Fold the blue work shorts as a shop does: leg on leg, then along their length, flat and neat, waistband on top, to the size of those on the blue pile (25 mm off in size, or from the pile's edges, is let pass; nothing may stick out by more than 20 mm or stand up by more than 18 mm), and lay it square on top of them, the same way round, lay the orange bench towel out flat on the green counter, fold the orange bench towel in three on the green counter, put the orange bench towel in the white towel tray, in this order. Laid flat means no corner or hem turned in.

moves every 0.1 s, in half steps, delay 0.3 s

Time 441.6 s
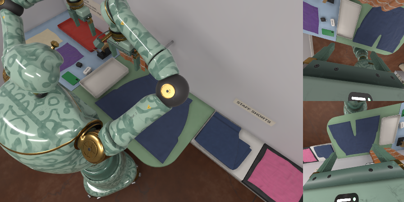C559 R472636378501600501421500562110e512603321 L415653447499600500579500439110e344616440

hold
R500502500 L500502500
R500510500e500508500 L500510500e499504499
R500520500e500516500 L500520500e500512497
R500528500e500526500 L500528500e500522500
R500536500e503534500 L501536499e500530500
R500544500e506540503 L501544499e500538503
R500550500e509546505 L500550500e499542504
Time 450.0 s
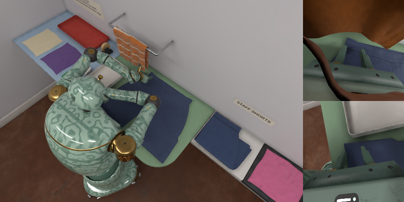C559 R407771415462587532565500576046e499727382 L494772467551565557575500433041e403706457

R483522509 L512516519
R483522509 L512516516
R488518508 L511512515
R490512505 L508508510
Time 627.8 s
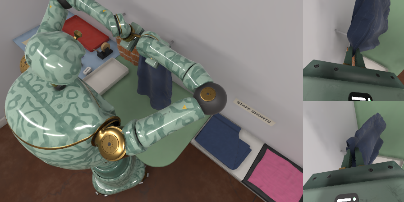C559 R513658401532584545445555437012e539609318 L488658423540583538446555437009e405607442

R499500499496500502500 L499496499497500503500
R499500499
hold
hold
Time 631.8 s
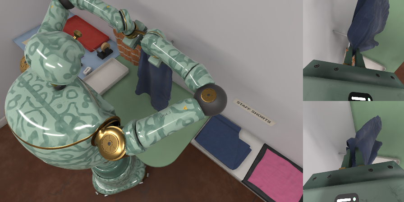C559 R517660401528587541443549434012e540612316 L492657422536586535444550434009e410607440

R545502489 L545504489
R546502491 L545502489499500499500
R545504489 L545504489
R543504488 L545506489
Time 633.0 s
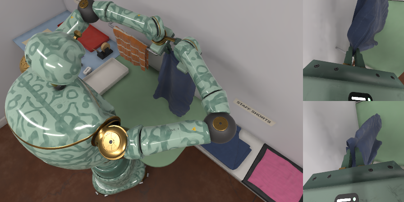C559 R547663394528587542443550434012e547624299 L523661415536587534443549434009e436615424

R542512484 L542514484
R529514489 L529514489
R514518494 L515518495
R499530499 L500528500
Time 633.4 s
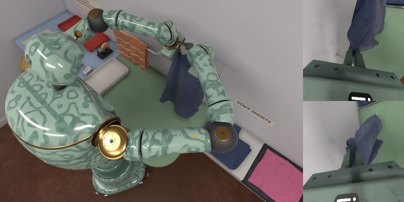C559 R559665390528587541443550435012e548628294 L534664411536587534443550434009e445620414

R489540503 L489540503
R482542508 L480542507
R476538508 L476540508499500501500
R471530508499500501500 L471530508
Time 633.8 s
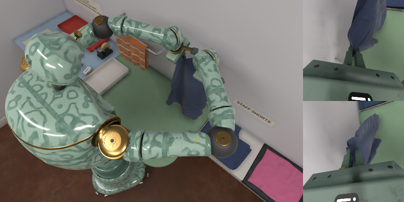C559 R561671389528586541443550435012e548631294 L537669410537586535444550435009e446624414

R466520510e499498518 L465520512499500501500
R460516515499500501500e498492526 L458514516
R454512518499500501500 L454510518497500503500
R451510518497500503500 L451508518
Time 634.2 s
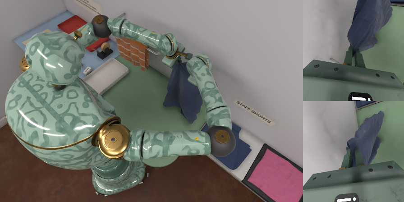C559 R556679391528587541443549434012e549633296 L531678412537587534443550434009e442626421

R450510517 L451508518497500503500
R451508515497500500500 L451508515e466488531
R454506512496500502500 L453508514497498503500
R452506511496500504500 L452508511496498504500
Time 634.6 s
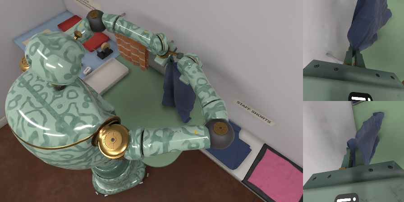C559 R547682395527588540442548434012e548631303 L522680416536588533443548434009e435625430

R454506509496500504500 L454508509495500506500
R454504509496500504500 L454508509496500504500
R452504508496500504500 L452506508494500503500
R452504505494500503500 L451506504494500503500
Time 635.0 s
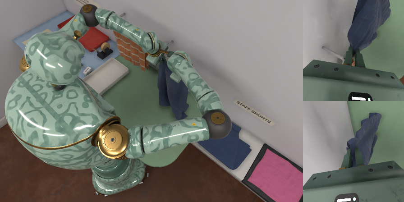C559 R536684398525589537441545433012e547630310 L511683419533589531442545432009e427623436

R451504504494498503500 L451506504495500506500
R456502503496498504500 L456504503
R463500502497500503500 L463502502496500504500
R472500501497500503500 L470502500
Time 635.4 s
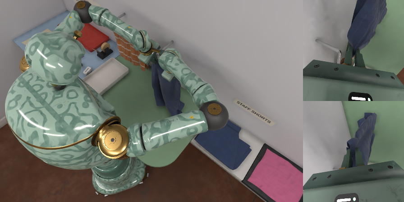C559 R526686400523591534440541431012e545628316 L501684421531591527441541431009e420623441

R479500500 L479500500
L490500499499500501500
hold
hold
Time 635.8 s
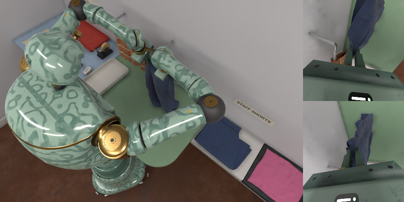C559 R519686400520593532439537430012e544627320 L494685422529592525440538430009e415622444

R499498499
hold
hold
L499498499
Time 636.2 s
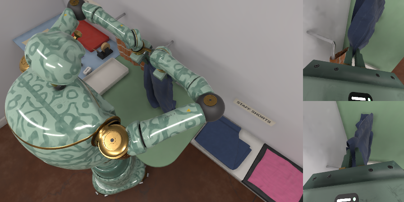C559 R518686400520593532439537430012e544627320 L493685422528593525440537430009e415622444

hold
B496500500
B484500500
B469500500
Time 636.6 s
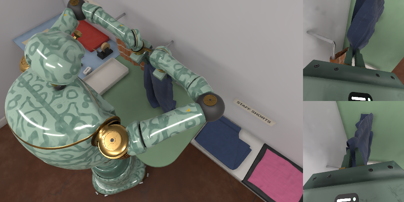C559 R518686400520593532439537430012e544626320 L493685422528593525440537430009e415622444

B456499500
B449499500
B448499501
B454499501
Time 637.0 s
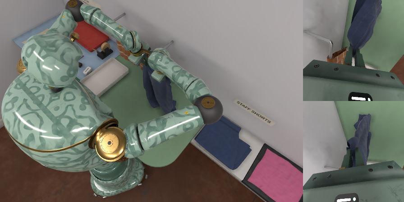C559 R512687394519593532439537430012e536627311 L488686416528593524440537429009e407622435

B466499500
B482500500
hold
hold
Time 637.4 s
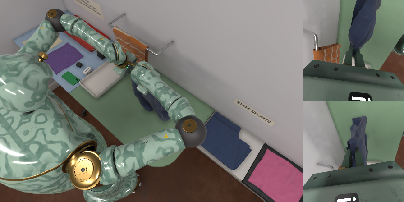C559 R497686377520592532440538430012e523626296 L473685398529592525440538430009e394622420

hold
hold
hold
hold
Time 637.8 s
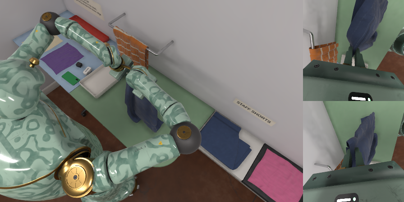C559 R497686376520593532440537430012e522627296 L472686397528593525440537429009e393622419

hold
hold
hold
hold
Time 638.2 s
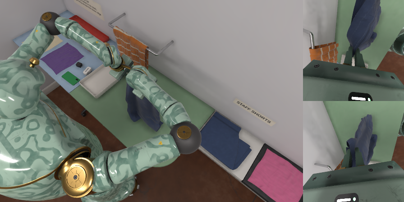C559 R496686375520593532440537430012e522626295 L471685396528593525440537429009e393622419

hold
B499500500
B493499500
B484498500
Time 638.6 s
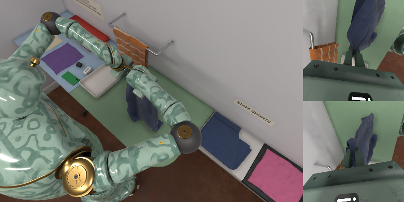C559 R496686375520593532440537430012e522626295 L471685397528593525440537429009e393622419

B473497500
B462496500
B453495500
B446494500
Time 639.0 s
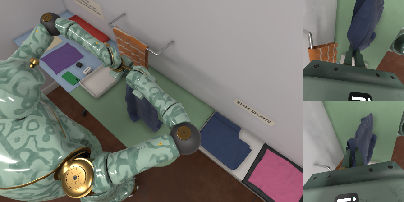C559 R494687372520593532439537429012e519627290 L469686394528593524440537429009e389622414

B440493500
B437493500
B435493500
B434493500
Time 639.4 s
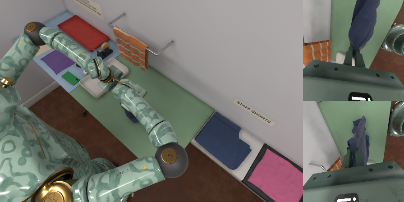C559 R481686354520593532440537430012e505626271 L456685375528593525440537429009e376622394

B436493500
B441493500
B447494500
B454495500
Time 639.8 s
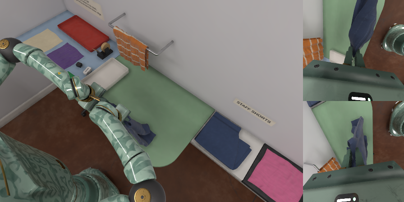C559 R464686330520593532440537430012e489627248 L440685351528593525440537429009e359622371

B462496500
B472497500
B483498500
hold
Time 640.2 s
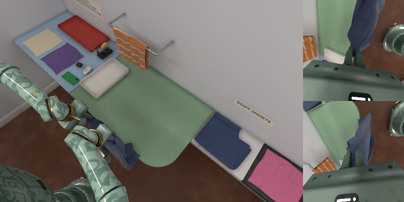C559 R451686311520593532440538430012e477627230 L427685333528593525440538429009e347622354

hold
hold
hold
hold
